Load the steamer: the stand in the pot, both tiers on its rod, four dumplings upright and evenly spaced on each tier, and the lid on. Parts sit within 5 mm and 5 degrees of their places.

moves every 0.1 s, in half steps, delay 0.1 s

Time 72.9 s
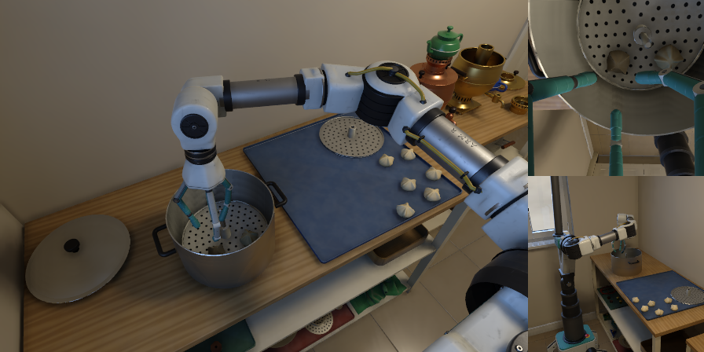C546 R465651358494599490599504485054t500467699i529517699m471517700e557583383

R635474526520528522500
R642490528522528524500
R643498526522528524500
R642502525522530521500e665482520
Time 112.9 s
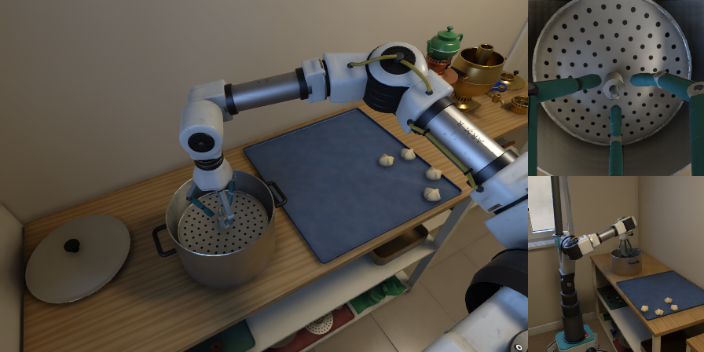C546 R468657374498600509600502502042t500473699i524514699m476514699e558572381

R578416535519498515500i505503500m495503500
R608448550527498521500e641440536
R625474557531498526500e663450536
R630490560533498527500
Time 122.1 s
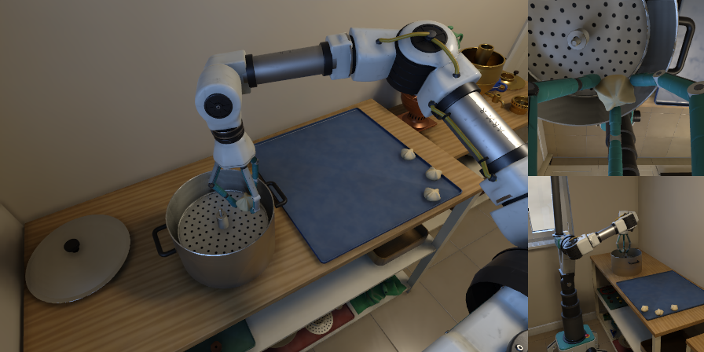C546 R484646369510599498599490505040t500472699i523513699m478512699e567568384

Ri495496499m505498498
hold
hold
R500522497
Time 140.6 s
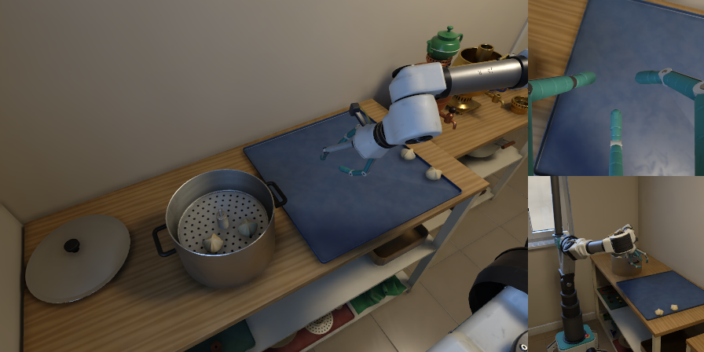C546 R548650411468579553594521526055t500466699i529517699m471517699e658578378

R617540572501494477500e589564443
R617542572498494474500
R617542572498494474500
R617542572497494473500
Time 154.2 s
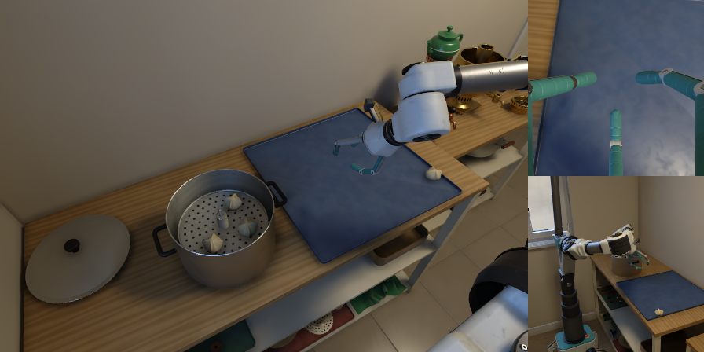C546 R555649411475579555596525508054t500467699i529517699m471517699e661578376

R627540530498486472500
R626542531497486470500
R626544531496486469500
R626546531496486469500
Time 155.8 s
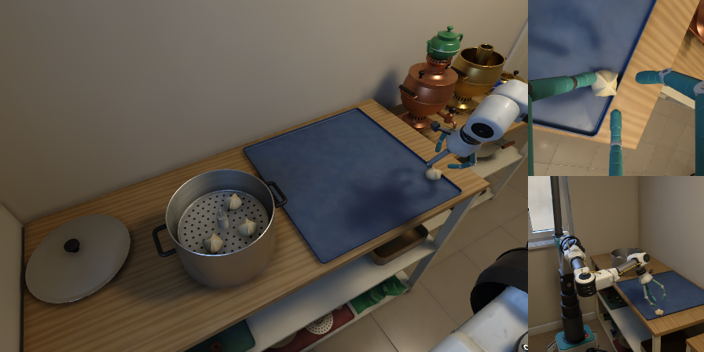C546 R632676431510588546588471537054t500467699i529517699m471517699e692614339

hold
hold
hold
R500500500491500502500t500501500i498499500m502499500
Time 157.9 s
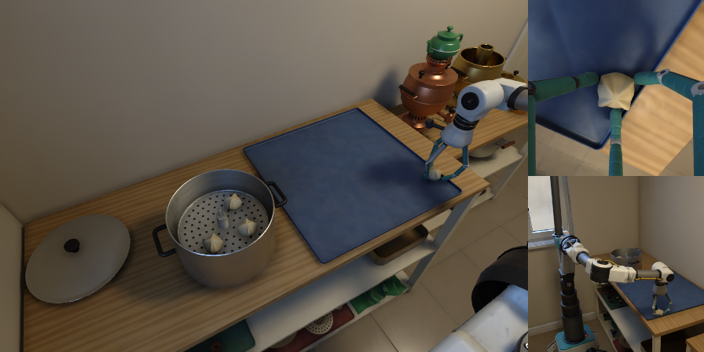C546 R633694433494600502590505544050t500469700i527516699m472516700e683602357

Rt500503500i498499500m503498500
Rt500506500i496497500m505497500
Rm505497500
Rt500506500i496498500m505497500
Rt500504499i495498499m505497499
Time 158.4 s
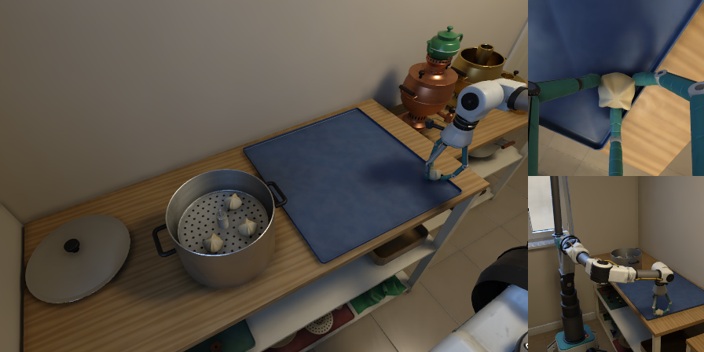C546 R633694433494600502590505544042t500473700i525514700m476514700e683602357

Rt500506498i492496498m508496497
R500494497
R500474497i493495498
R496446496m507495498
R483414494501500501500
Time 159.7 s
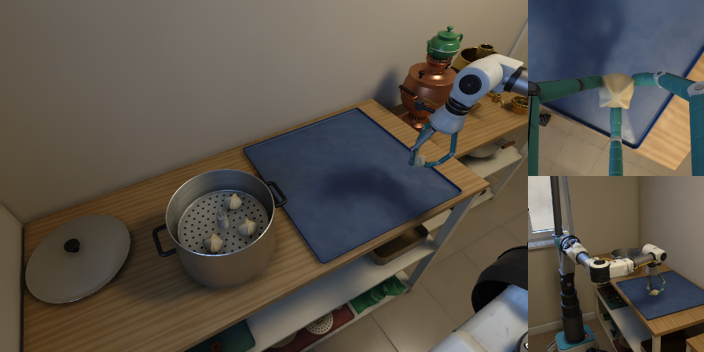C546 R609671426486598512589507544040t500475699i524513699m477513699e684601356

R366460451515500516500
R366460451515500516500
R366460451516500518500
R366460451516502518500
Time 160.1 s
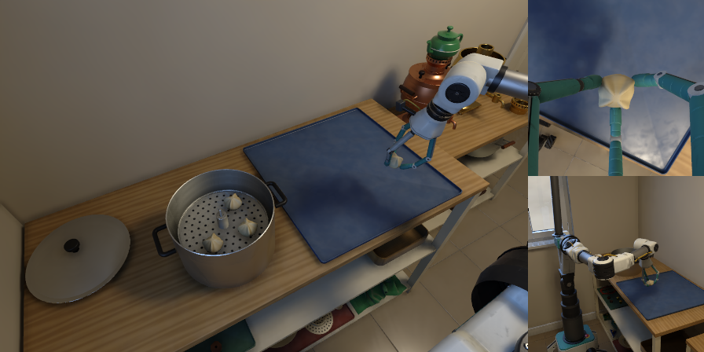C546 R588664420478596520589511544040t500475699i523514699m477513699e680597361

R366460451518502516500t500504499i494495498m507497499
R366460451516502515500
R366460451516502515500e437452555
R366460451515500516500e424448556
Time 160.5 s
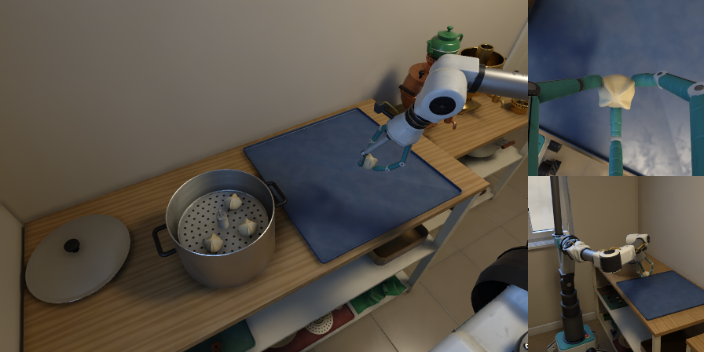C546 R566658413471591529588514544040t500474699i523514699m477513700e672591369

R366460451515500516500e418446556
R366460451515500516500e407448555
R368462453516502515500e398448555
R365466453515502513500e383444553
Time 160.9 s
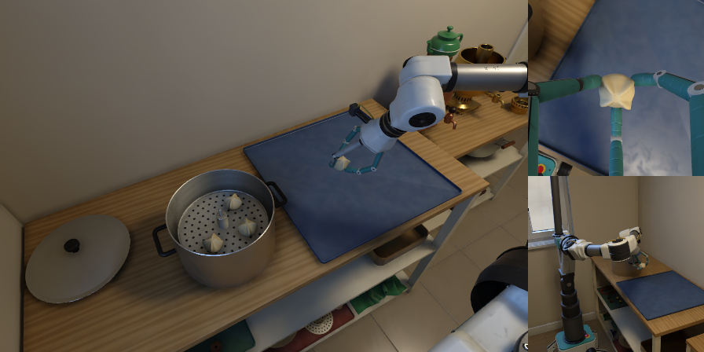C546 R544652407464586537587517545040t500474699i523513699m477514700e658582379

R363466454511502512500e370446548
R362470453504500507500e361446540
R361474454499500501500i494497499m506495498
R359480455493500495500
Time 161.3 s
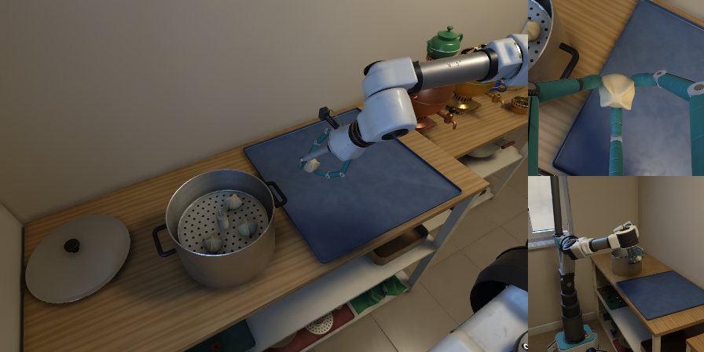C546 R523647400459581542587520545040t500474699i523513699m477514700e637572387

R358486457488500492500
R356492455482500486500e340482511
R355496456477500483500e340492503
R355496456474500480500e333502492
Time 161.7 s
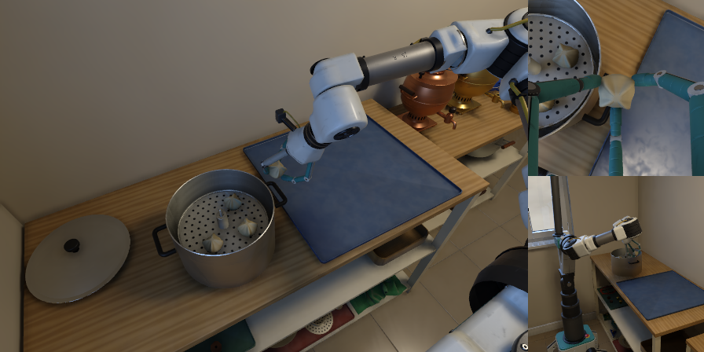C546 R500645394463585538588519544040t500474699i524514699m477513700e610566391

R356500458470500479500e336520487
R355500459470500479500e334526475
R355502459470500479500
R359502461470500479500
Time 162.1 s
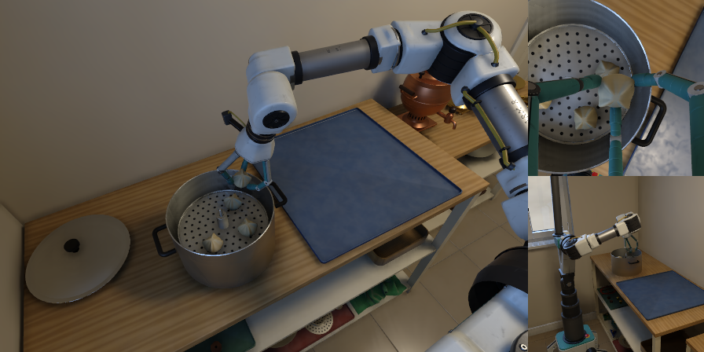C546 R478645387474594524590515541040t500474699i524514699m477513700e583567389

R366502463471500480500
R387502468477500483500
R415500475484500488500
R448498482
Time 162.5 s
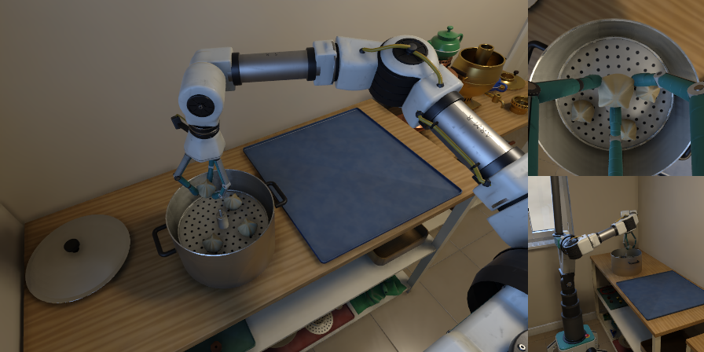C546 R457646380486599508592510539040t500474699i524514699m477512699e557574381

R475498490496500498500
hold
Ri493496498m506498498
hold
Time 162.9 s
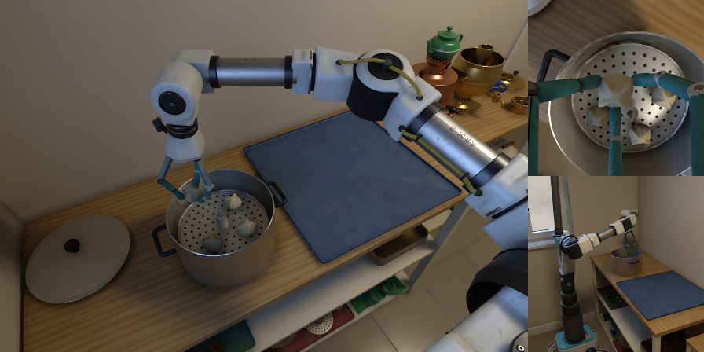C546 R451647378489599504592509539040t500474699i524514699m477512699e549576376

hold
hold
hold
hold
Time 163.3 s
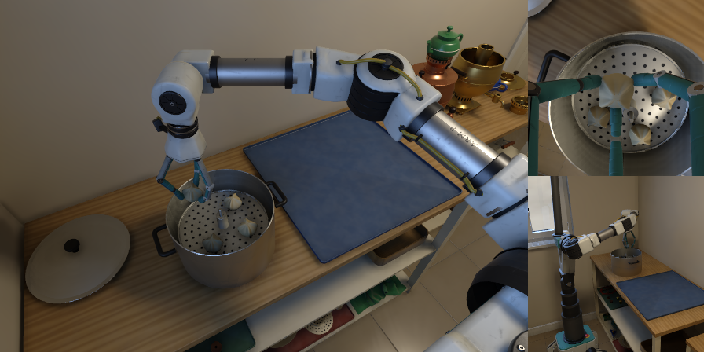C546 R451647378488599504592509539040t500474699i523513699m477514699e549576377

R500498497
hold
Rm506495498
hold
R500498497
hold
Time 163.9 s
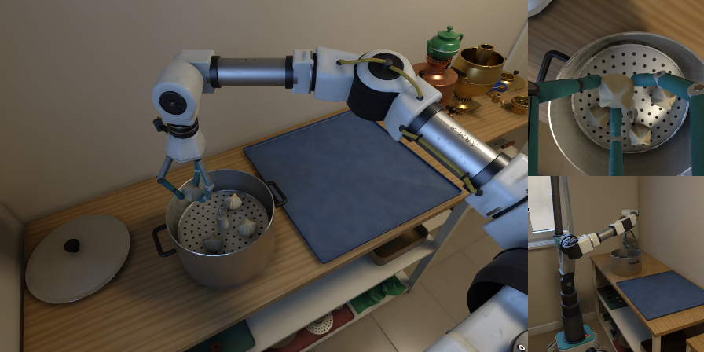C546 R451647378488599504592509539040t500474699i523513699m477513699e549576377

hold
R500522497
R501548499
R500582500
R500600500
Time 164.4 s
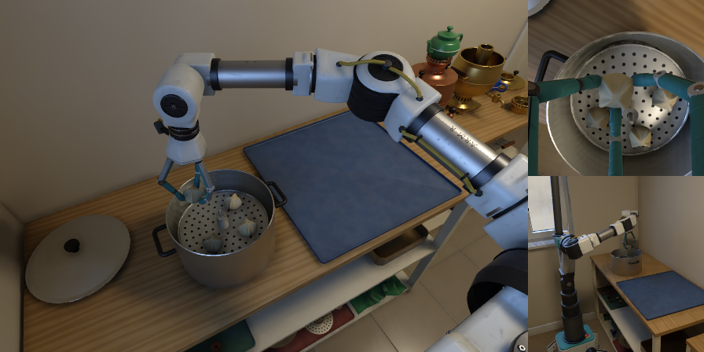C546 R451651378488599504592509539040t500474699i523513699m477513699e549579377

R500594500
R501578499
R500558497
R500544497t500503499i495497498m505498499
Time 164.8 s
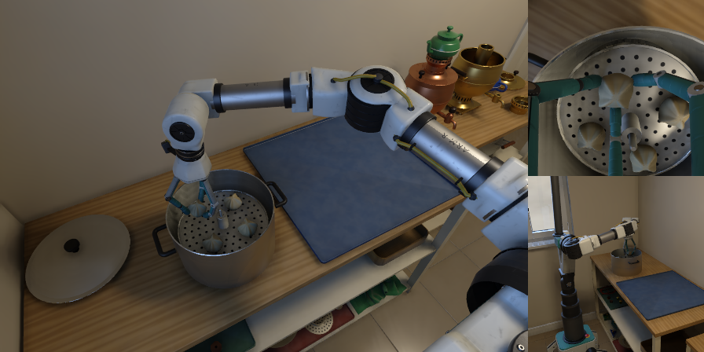C546 R451664379489599504592509539040t500474699i523513699m477513699e549585379

R500528497t500501500i498499500m502499500
R500514497t500499500i501500500m499500500
Rt500499500i501501500m499500500
Rt500498500i502501500m498501500
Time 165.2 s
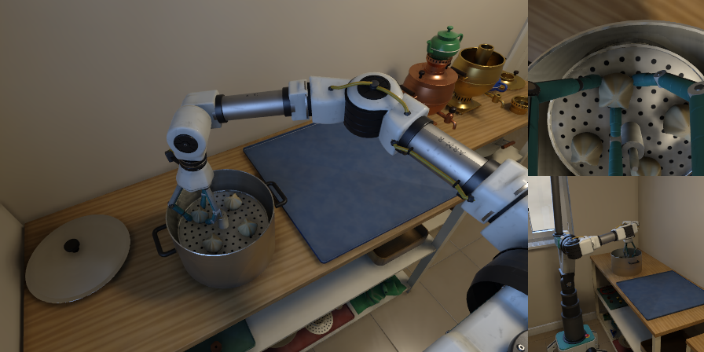C546 R451670379489599504592509539042t500473699i524514699m476513699e549588379

Rt500497500i502501500m498501500
Rt500497500i503502500m497502500
Rt500497500
Rt500498500
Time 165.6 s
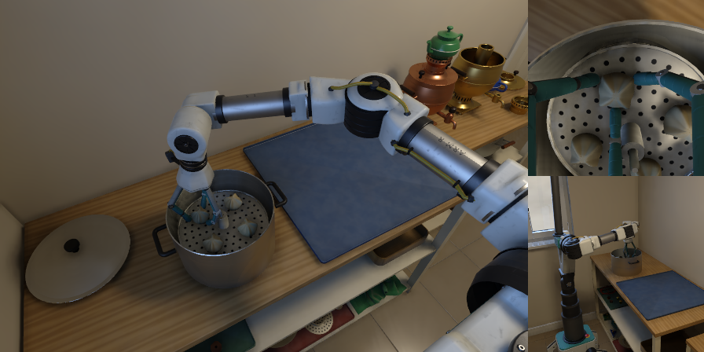C546 R451670379488599504592509539049t500470699i527515699m473515699e549588379

hold
Rm500501500
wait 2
R499478496
R499454496
R499420496
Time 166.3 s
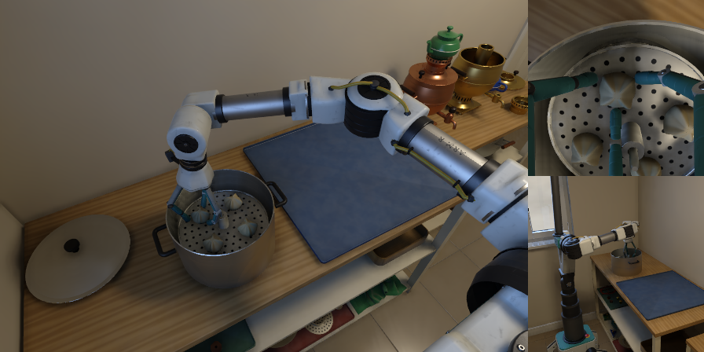C546 R451669379488599504592509539051t500468699i528516699m472516699e549588379

R502400496501500501500
R506396495507496510500
R509406492515492519500t500498500i501501500m499501500
R512426489520488528500
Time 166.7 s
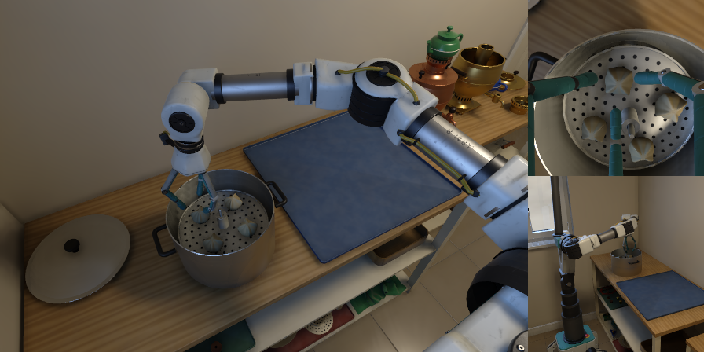C546 R451655379486599505591511540051t500468699i528516699m472516699e550581379

R512444489524486532500e575452529
R513458488524486535500e577456528
R513468488524486535500
R513474488524486535500
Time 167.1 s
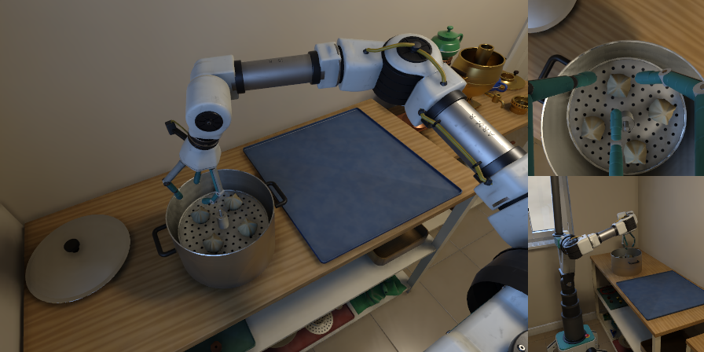C546 R452645378468593516585521548054t500466699i529517699m472517699e561572383

R513478488524484535500
R512480486523484534500
R510484488521486532500
R509486489517488525500
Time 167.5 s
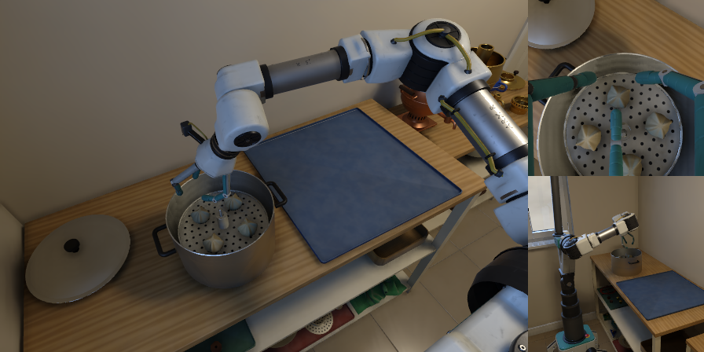C546 R453641378449583524576530558054t500466699i529517699m471517699e572568386

R506490492513492520500
R503492492
hold
R499498496501498501500
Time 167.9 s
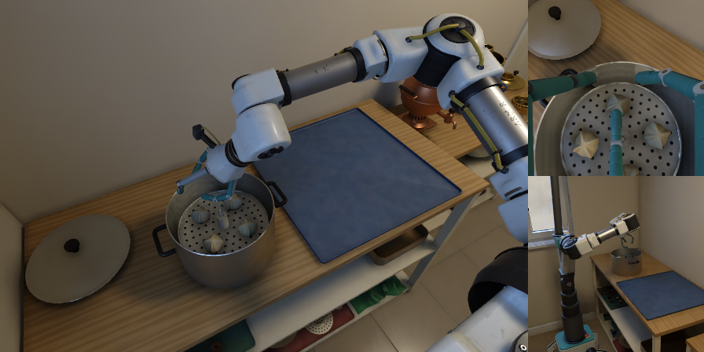C546 R454639377439575527570533563054t500466699i529517699m471517699e579567388

hold
hold
R500498497
B500501500
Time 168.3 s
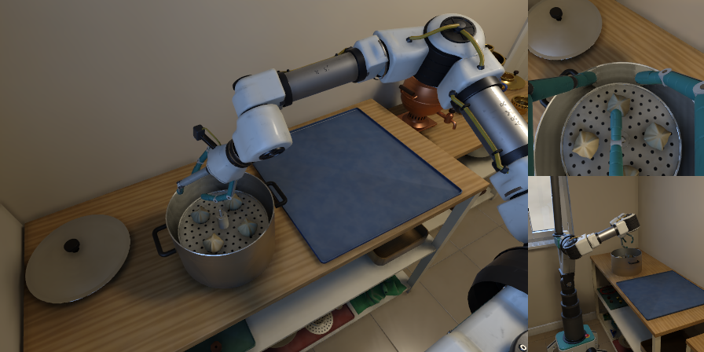C546 R453640377439574527569533564054t500466699i529517699m471517699e579567388

B500508500
B501521500
B502536501
B502548501
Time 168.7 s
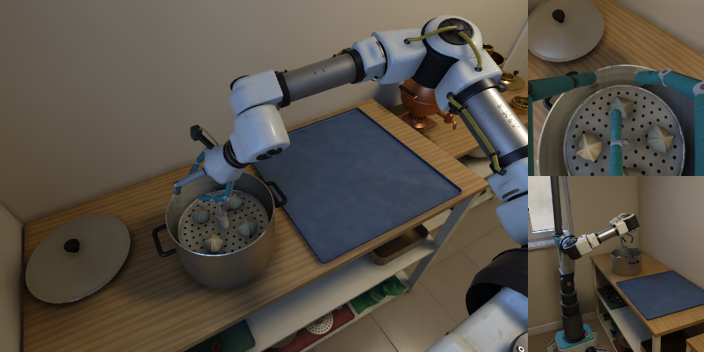C546 R450639375438574527569534564054t500466699i529517699m471517699e575567386

B502556501
B503559501
B503557501
B502552501
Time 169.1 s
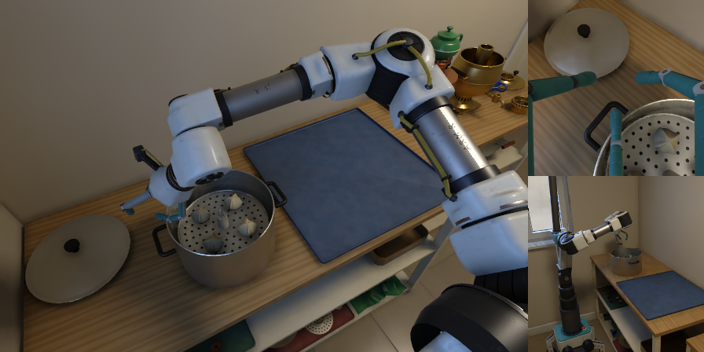C546 R425640361439575527569533564054t500466699i529517699m471517699e552567375

B502543501
B502531501
B501517500
hold
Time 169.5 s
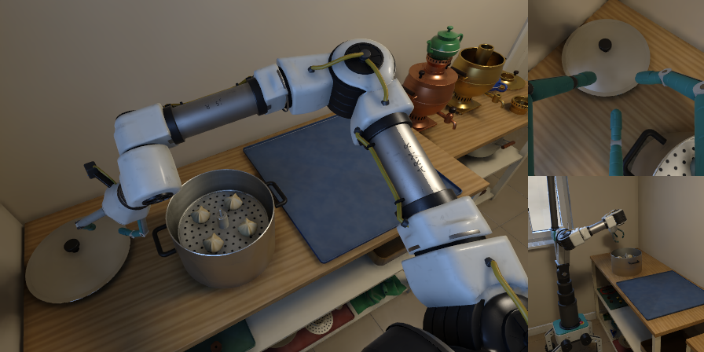C546 R409640353439575527569533564054t500466699i529517699m471517699e537567366

hold
hold
hold
hold
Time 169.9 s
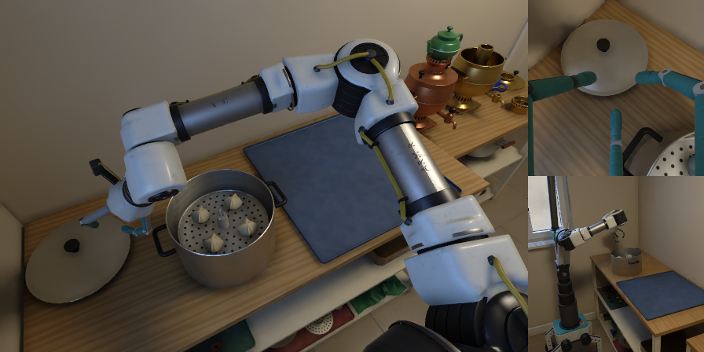C546 R412639355439574527569534564054t500466699i529517699m471517699e538567366

hold
hold
hold
hold
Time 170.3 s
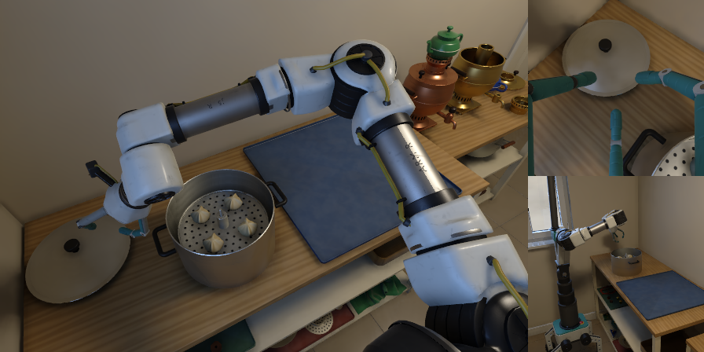C546 R410640354439575527569533564054t500466699i529517699m471517699e536567366

hold
R484510501
R463526504
R439546510
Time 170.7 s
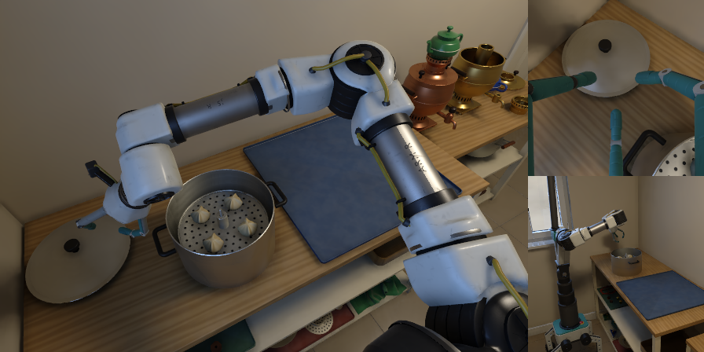C546 R410640354439574527569533564054t500466699i529517699m471517699e536567366

R419560515
R407570517
R400574518
R397576521
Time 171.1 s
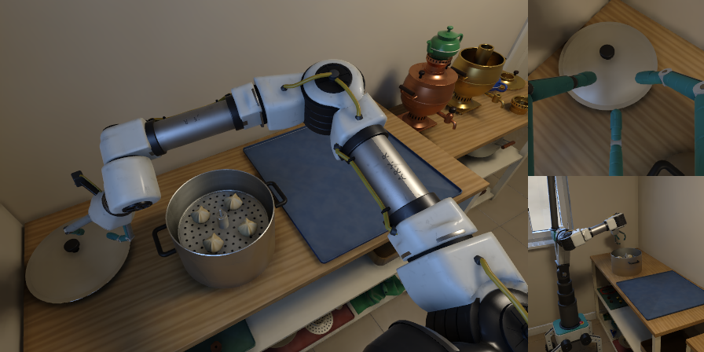C546 R397650357439575527569533564054t500466699i529517699m471517699e525574364

R396576519
R399574519
R407570517
R424556515
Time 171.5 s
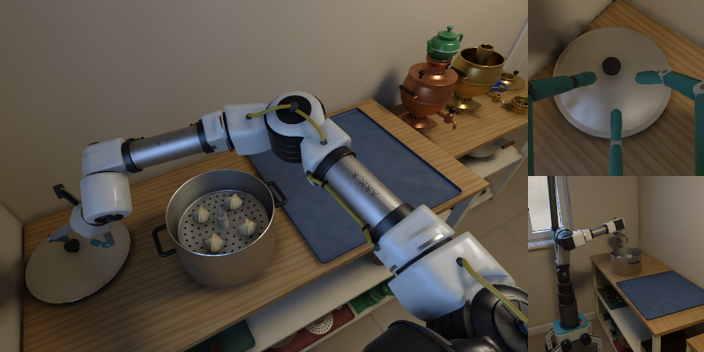C546 R381662361440575527569533564054t500466699i529517699m471517699e511585360

R444542510
R466524504
R482512501
hold
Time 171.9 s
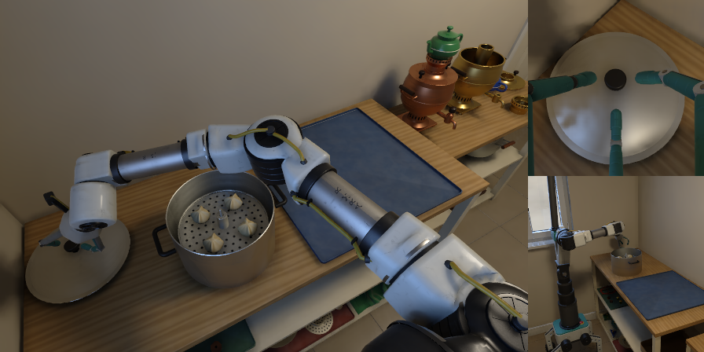C546 R372669362439575527569533564054t500466699i529517699m471517699e503593355

hold
R500498497
hold
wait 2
R489516502
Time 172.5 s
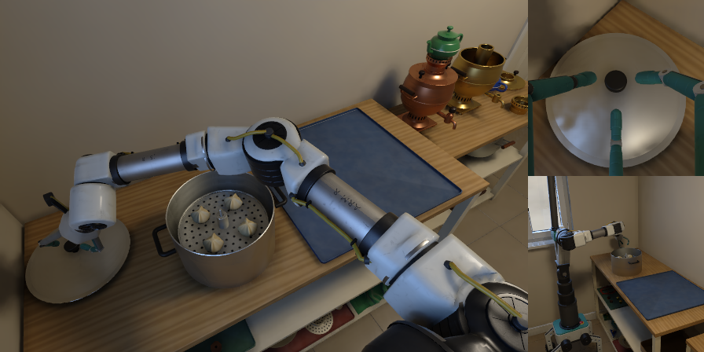C546 R371669363439574527569533564054t500466699i529517699m471517699e502594354

R476536506
R466552510t500504499i494496499m506496499
R464556511t500502500i499499500m502499500
R468550510t500504500i497498500m503498500
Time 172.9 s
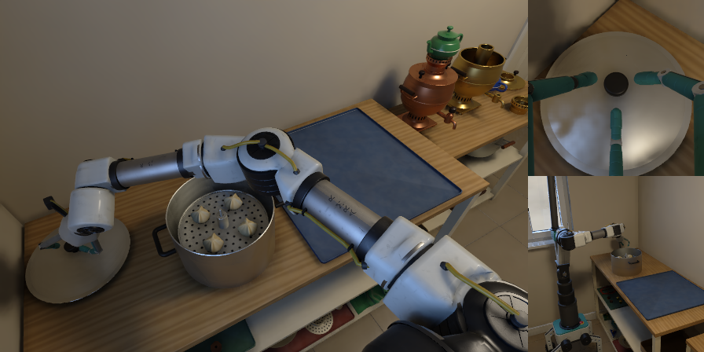C546 R368675364439575527569533564048t500469699i526515699m475515699e499598352

R474544507t500502500i497499500m503498500
R483536505t500505500i493496499m507496499
R489526502501500501500t500500501i500500501m501500500
Rt500500501i502501501m497502501
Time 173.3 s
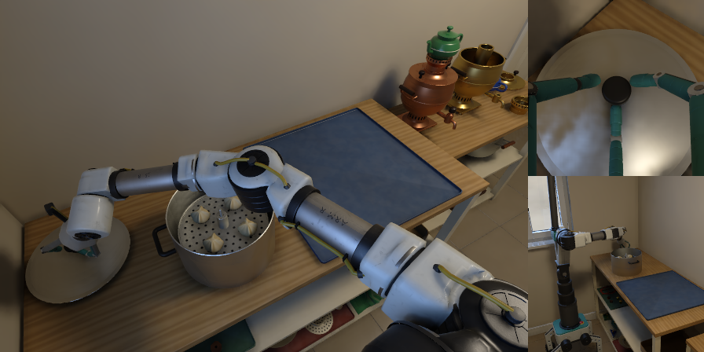C546 R364682366439575527569533564038t500473699i521513699m479512699e495605348

R499506499m496502501
hold
Rm497501501
Rm496502501
Rm495502501
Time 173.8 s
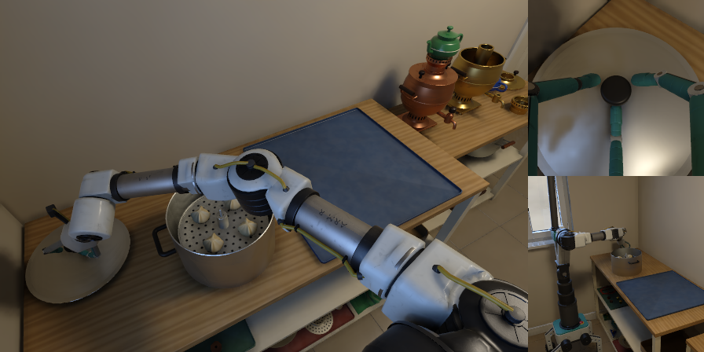C546 R364683366439574527569533564041t500472700i524514700m478513699e495606348

Rt500504500i497498500m500500501
Rt500506500i496497500m503498501
Rt500506500i495497500
Rt500501500i495497500m504498501
Ri499500500m504498500
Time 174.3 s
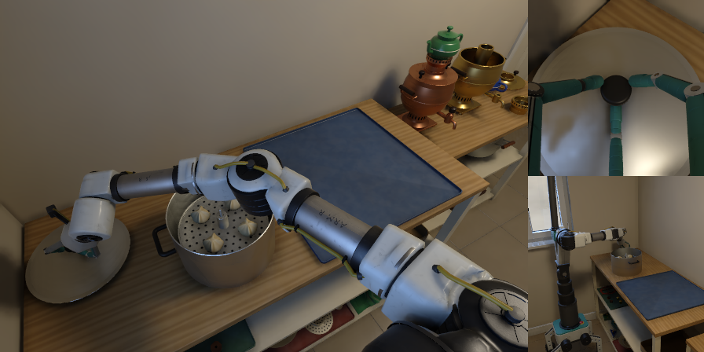C546 R363684366439574527569533564033t500476700i521512700m481511700e495606348

Rm505497500
Rt500502499i498499499m501499499
Rt500509497i488493496m509495496
Rt500515496i481489494m516491494
Rt500516495i479487492m518490493
R500494497
R497474497i480487493m517490494
R500446497
